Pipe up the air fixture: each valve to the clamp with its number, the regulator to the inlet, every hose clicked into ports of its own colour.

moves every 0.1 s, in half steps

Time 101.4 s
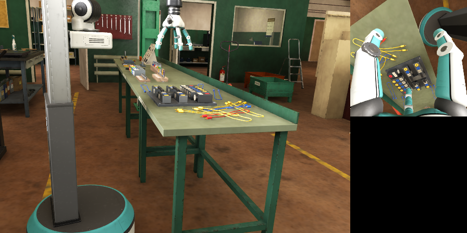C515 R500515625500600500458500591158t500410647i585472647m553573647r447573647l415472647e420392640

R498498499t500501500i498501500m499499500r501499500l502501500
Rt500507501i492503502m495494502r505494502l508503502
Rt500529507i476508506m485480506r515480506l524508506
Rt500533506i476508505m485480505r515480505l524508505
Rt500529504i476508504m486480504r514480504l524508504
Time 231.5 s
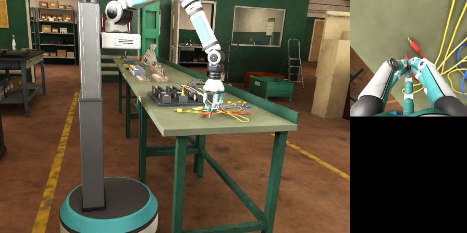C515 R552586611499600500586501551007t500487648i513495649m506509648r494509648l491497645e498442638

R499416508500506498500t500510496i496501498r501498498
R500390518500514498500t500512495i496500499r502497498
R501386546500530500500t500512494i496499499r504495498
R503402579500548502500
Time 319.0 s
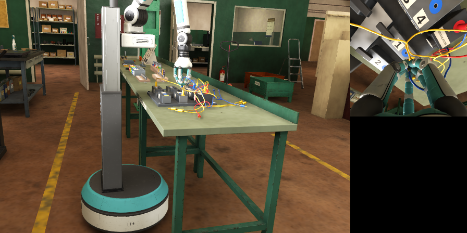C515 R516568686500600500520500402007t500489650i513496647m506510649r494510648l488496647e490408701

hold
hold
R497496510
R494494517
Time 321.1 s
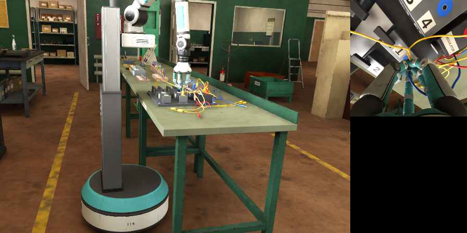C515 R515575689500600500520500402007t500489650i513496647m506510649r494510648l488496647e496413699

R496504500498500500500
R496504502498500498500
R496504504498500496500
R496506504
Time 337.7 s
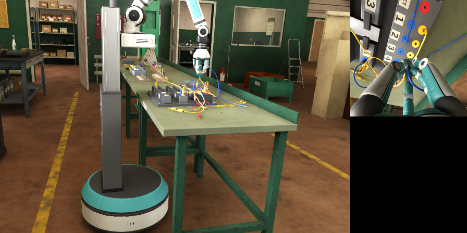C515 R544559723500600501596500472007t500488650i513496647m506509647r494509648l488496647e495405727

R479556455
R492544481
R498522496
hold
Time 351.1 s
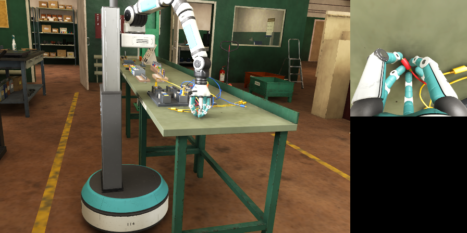C515 R537596618500600492499508600039t500466647i515495647m514520647r486520647l485495647e498450667

Rt500500498r499500500
Rt500498499
Rt500495500i495502499m500501501r498501501l504501499
Rt500494501r498502501
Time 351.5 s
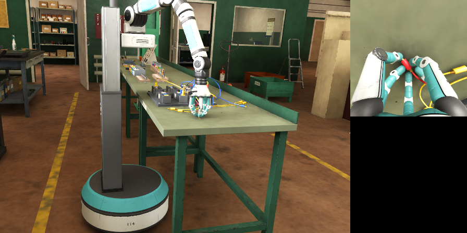C515 R537597619500600492499508600039t500465645i514495647m514519646r486519646l485495647e498451667

Rt500497501i495502498r497503502
Rt500500501i494502497l504502499
Rt500502501i494502497m501502502r498503502
Rm502503502
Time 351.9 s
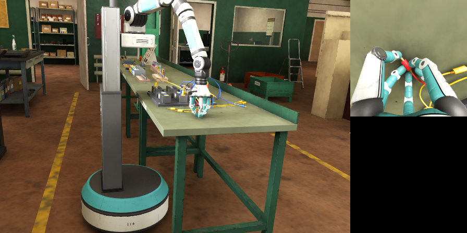C515 R537596619500600492499508600041t500462646i512497646m514519646r486519646l486497647e498450667

Rr498504502l505500498
Ri496500498
Rm503504501
hold
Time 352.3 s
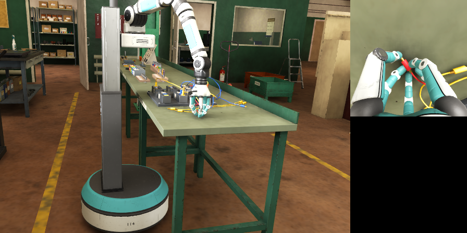C515 R537596618500600492499508600041t500463647i512497646m514520647r486520647l486497647e498450667

hold
R498484504504500500500m500499500r500499500
R498466504510500499500m499498500
R498460500510500499500
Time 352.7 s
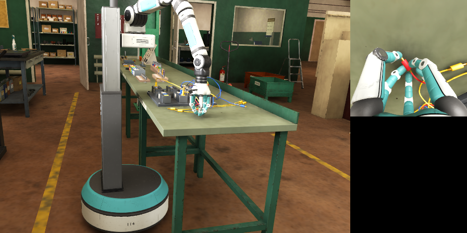C515 R537593619500600496499504600043t500463647i512497646m515521647r485520647l486497647e497448667

R496466500508500501500m499499500
R498480502506500501500
hold
hold
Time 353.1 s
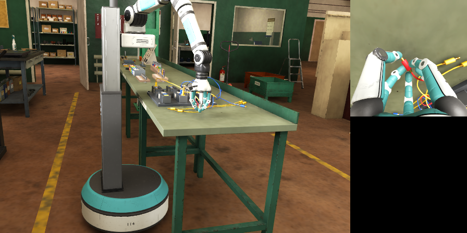C515 R537589619500600500499500600041t500463647i512497646m514519647r486520647l486497647e496446667

Rt500511500m495493500r505493500
Rt500511504
R498496502t500511503m495493500r505493500
Rt500511502m495493499r505493499
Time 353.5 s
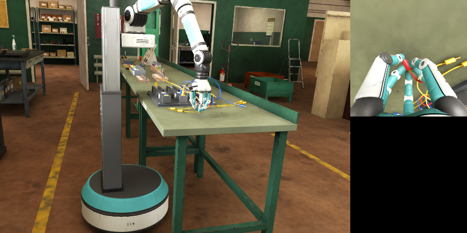C515 R537589619500600500499500600026t500472650i512497646m510514647r490514647l486497647e496446667

Rt500512501m495493499r505493499
Rt500512500m495493499r505493499
Rt500517497m495493499r505493499
hold
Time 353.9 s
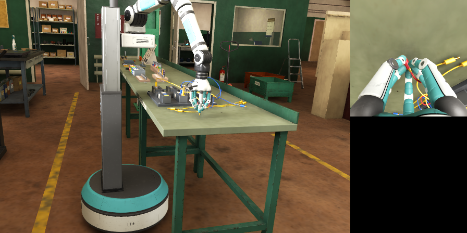C515 R537589619500600500499500600019t500477653i511497646m508511649r491512649l487496647e496446667

Rt500511492m496495496r505494496
Rt500502496m494493495r507491494
Rt500496497
Rt500501495i498502499m492491493r506492495
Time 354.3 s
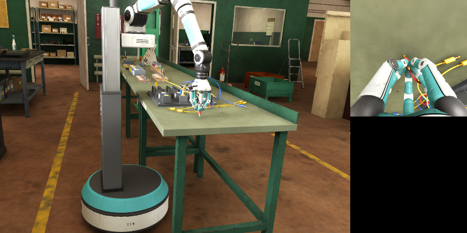C515 R537589619500600500499500600009t500485648i510495646m507509648r493509649l488495647e496446667

Rt500507492m491491492l503503498
Rt500507496m490491492r506494495
hold
Rt500505503m498498499
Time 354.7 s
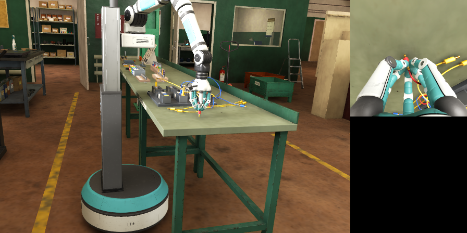C515 R537589619500600500499500600006t500488645i511496646m506508647r492509648l488494647e496446667

R498494500t500509502
R498472500t500513499m496495497
R498442502t500511498m494493495l503501498
R498408504t500510495m493490493l503501498
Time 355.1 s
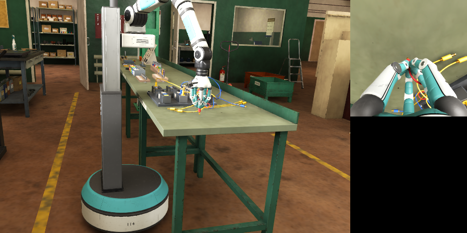C515 R537583619500600500499500600006t500491650i512497646m506510648r494510648l488497646e495441668

R497384508500504500500t500509492m491487490
R497376526500518500500t500497497m491486490
R498386550500534500500
R499412582502550500500t500500498m500499500
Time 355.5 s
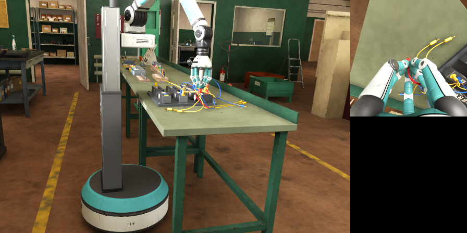C515 R537558624500600499513501599003t500488648i511496646m504506646r494507647l489496646e489422678

R498442604502562500500r505497497l503503498
R497468610500566500500t500503499m501501501r505496497l502502499
R498486608502568500500t500503499m500499500l502501499
R498494602502568500500t500504499
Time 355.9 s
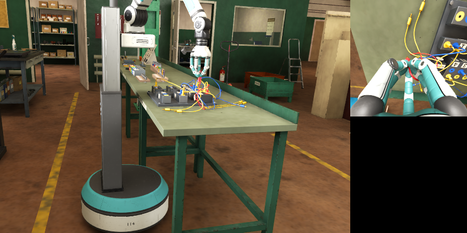C515 R537550647500600499558500582004t500488647i511497646m506508648r496507647l490497645e486410691

R497496596502568500500t500506499m498498499r504494496
R497496594502568500500t500507498m497498498r503494496
R497496592502568500500t500508497m496497497
R498494590500568500500t500508495m496496496
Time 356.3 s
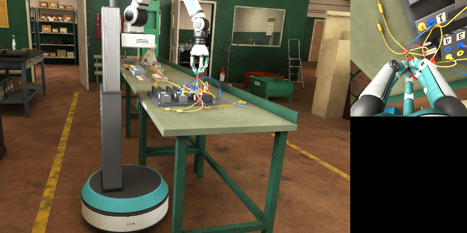C515 R537549668500600500590500543003t500490648i511497646m506508648r496508647l490497645e486404701

R498494588500568500500t500508494i497500499m495495496
R496496588502568500500t500507493m495494495
R498496588502568500500
R498494588502568500500
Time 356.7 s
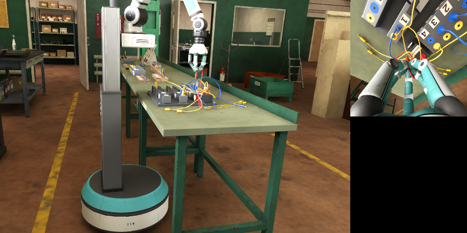C515 R537548685500600499600500499003t500490646i510497646m505508647r495507647l490497645e485401711

R498494590500568498500
R495496594500568498500t500500502m500498500l502501499
R497494596502568500500t500500503m500498501
R496494602502568500500t500501504m500497501
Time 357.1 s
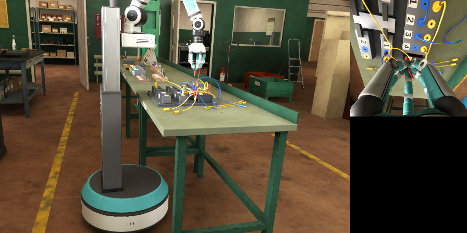C515 R536547708500600499583500445004t500488648i510497646m506507647r495507647l490497645e484398720

R498494608502568498500t500503502m499498500l503501499
R497494616502566498500t500505499m499499499
R496496622502562500500t500506494i497501498
R498508625502548500500
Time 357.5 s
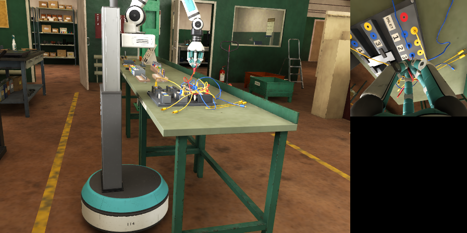C515 R536547734500600499547499412004t500489650i510497646m507508648r495506646l491497645e483397732

R498526619502532500500t500498496m498499498
R498558588502516500500t500499494l503501499
R500580554t500501493
R499572524t500503495
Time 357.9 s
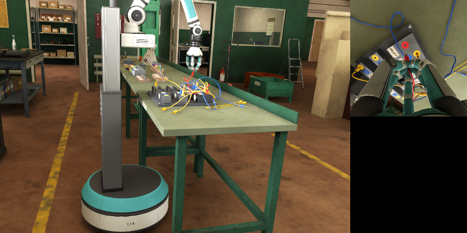C515 R536558754499600499534499406005t500489643i510496646m507509648r495506646l491497646e492404743

R499550506502500498500t500502502
R498524498t500501505
hold
Rt500499504
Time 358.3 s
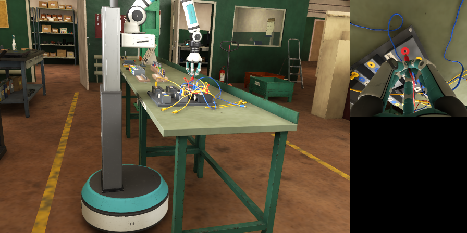C515 R536565755500600500534500406004t500491645i510496646m508509648r495507646l491496646e497408745

R498498498t500499502
hold
hold
hold
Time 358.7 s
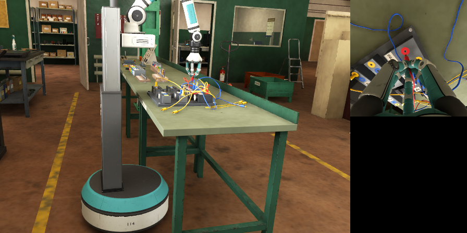C515 R536565755500600500534500406005t500489647i509496646m508509648r495507647l489496647e497408745

Rt500501499
R498498496
R499498494
hold
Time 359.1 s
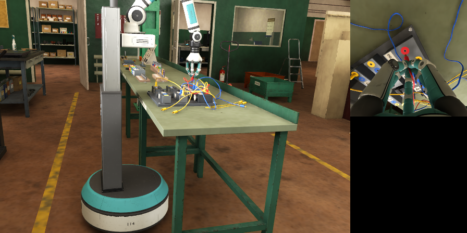C515 R536565754500600500534500406005t500489647i509496646m508509648r495507647l489496647e497408744

hold
hold
R499504508
R498512514
R497516510
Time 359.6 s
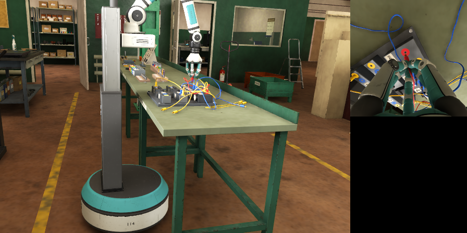C515 R536566756500600500534500406005t500489647i509496646m508509648r495507647l489496647e498410746

R498516500
R499512494
R497510492
R497508494
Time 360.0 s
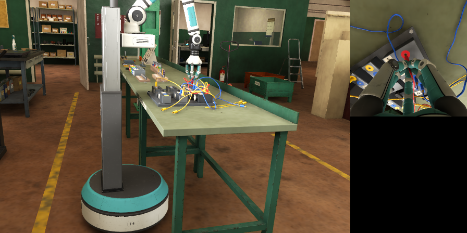C515 R536570756500600500534500406005t500489647i509496646m508509648r495507646l489496647e500412746

R497506494
R496506496
R496506498
R496502502
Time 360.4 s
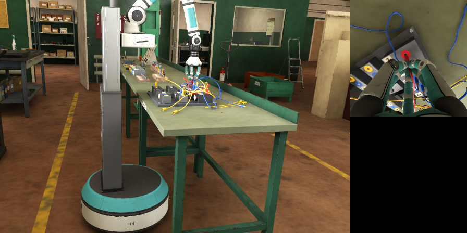C515 R535571755500600500534500406005t500489647i509496646m508510648r495507646l489496647e502413746

R496498504
R495500506
R495500506
R493500505
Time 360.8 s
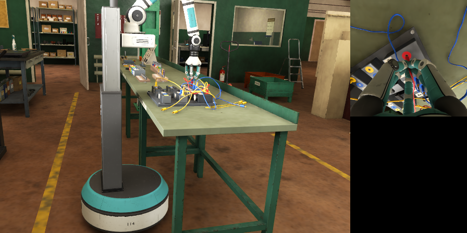C515 R535571756500600500534500406005t500489647i509496645m508509648r495507646l489496647e501412747

R493502505
R493504505
R495504506
R496508504
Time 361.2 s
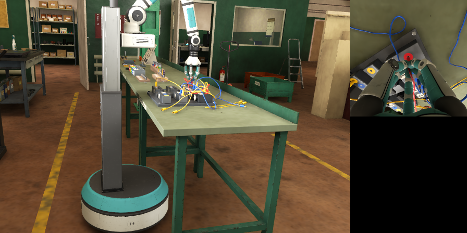C515 R534571758500600500534500406005t500489647i509496645m508509648r495507646l489496647e501413748

R496512500
hold
R498504498
hold
hold
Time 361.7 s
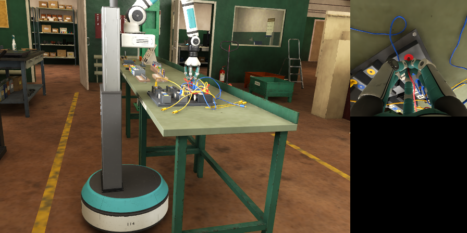C515 R534572758500600500534500406005t500489647i509496645m508509648r495507646l489496647e502413748

R498510498
R498516498
R498520498
R498520498
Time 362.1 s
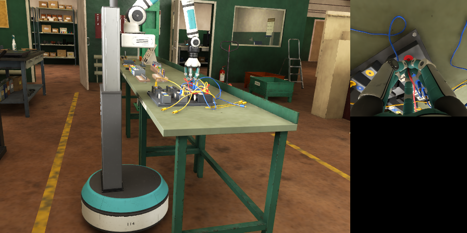C515 R534574758500600500534500406005t500489647i509496645m508509648r495507646l489496647e503415749

R496522498
R496524498t500502500
hold
Rt500503500
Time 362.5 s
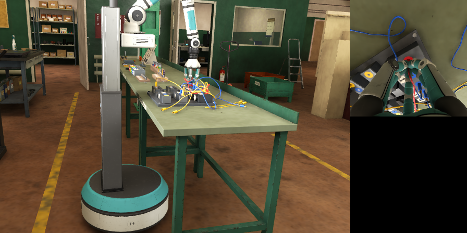C515 R534575759500600500534500406005t500490647i509496645m508510648r495507646l489496647e504416749

R496508496
R496502496
hold
Rt500500498
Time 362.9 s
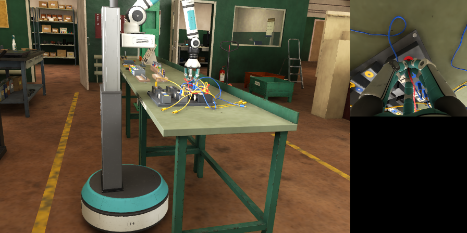C515 R534575759500600500534500406005t500490648i509496645m508510649r495508646l489496647e503415749

Rt500500497
hold
Rt500491498i507498500m505509501r495507501l496499500
R496502498t500486498i510497501r494508501
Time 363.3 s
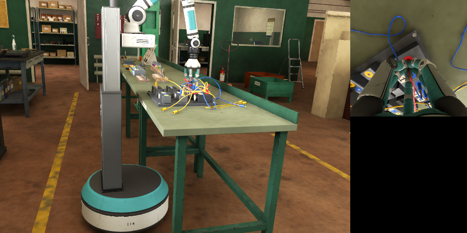C515 R534575758500600500534500406007t500487645i510495645m508510648r495507646l489496646e504416749

Rt500485497i510498500m505509500l493498500
Rt500480500i508498500m505507499r494509500l495499500
Rt500485502i501500500m503503498r494508500l498500500
Rt500491503i497501501m501502498r496505500
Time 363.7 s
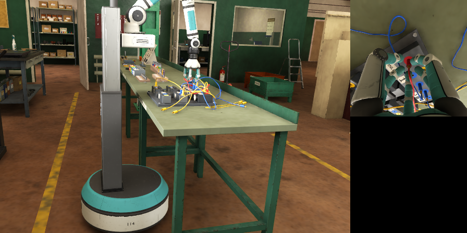C515 R534575758500600500534500406037t500465644i520493645m514520648r488517646l483495646e504416749

Rm500500499l501500500
Rt500500501
Ri498501500
hold
hold
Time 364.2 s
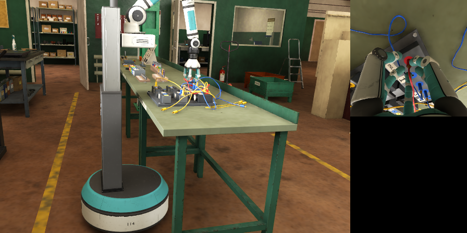C515 R534575758500600500534500406041t500463646i516495646m514520647r486519647l484495646e504416749

R498474500
R498446502
R496420502
R496410500
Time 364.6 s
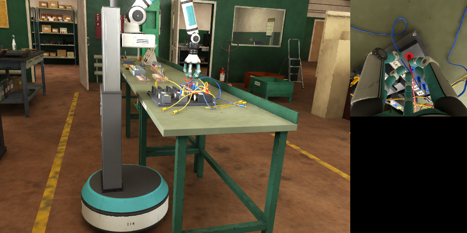C515 R534565759500600500534500406041t500463646i515495646m514520647r486519647l484495646e496408747

R498424498
R500450498
R500476498
R500492498
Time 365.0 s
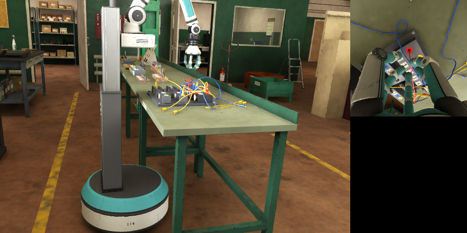C515 R533553759500600500534500406041t500463646i515495646m514520647r486519647l484495646e487401744

hold
hold
hold
B497506500
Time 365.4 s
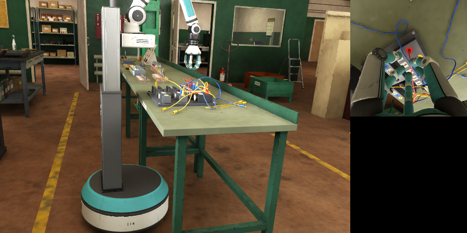C515 R534553759500600500534500406041t500463646i515495646m514520647r486519647l484495646e487401744

B491516500
B484526500
B480533500
B478537499
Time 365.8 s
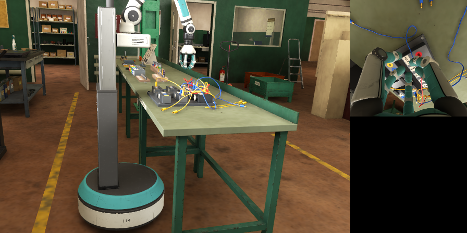C515 R523553769500600500534500406041t500463646i515495646m514520647r486519647l484495646e478401752

B479536499
B481531500
B486523500
B492513500
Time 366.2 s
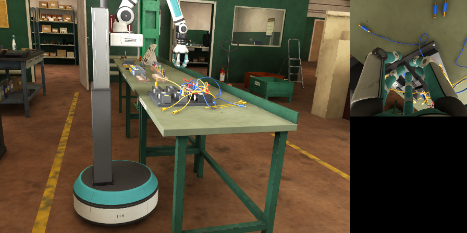C515 R513553779500600500534500406041t500463646i515495646m514520647r486519647l484495646e467401763

hold
hold
hold
hold
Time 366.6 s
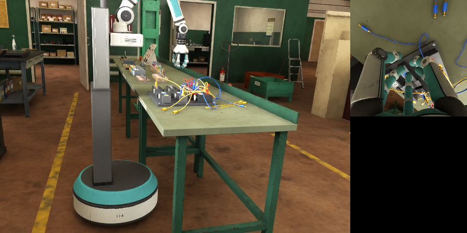C515 R514553778500600500534500406041t500463646i515495646m514520647r486519647l484495646e467401764

hold
hold
hold
hold
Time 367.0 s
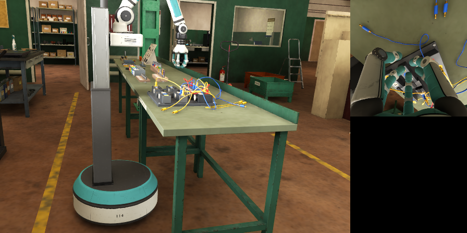C515 R513553779500600500534500406041t500463646i515495646m514520647r486519647l484495646e466401764

R524500503
R553504510500502500500
R587508518498512500500
R610510525496524498500
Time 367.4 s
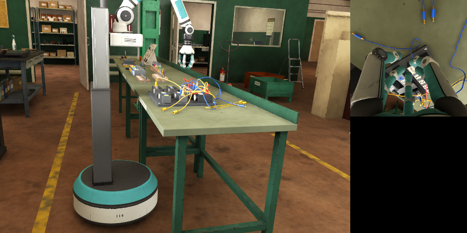C515 R527555782500600499528499404041t500463646i515495646m514520647r486519647l484495646e472405766

R620512528492540497500
R622512528490554499500
R622510528490562499500
R620510526490562499500
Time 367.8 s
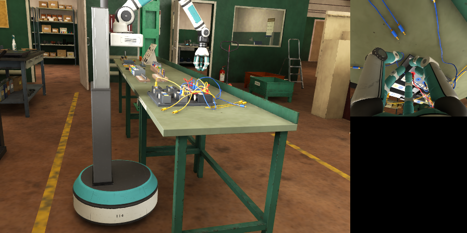C515 R554558789498600492487491401041t500463646i515495646m514520647r486519647l484495646e486420771

R610510523490554499500
R598510521492546501500
R588514520494538499500
R579526517496526500500
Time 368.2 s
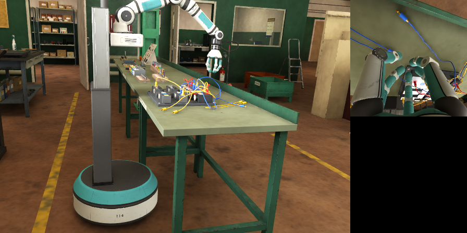C515 R575561793493599487456485411041t500463646i515495646m514520647r486519647l484495646e498440775

R571538514498518500500
R551542510498510498500
R528540503
R510528501
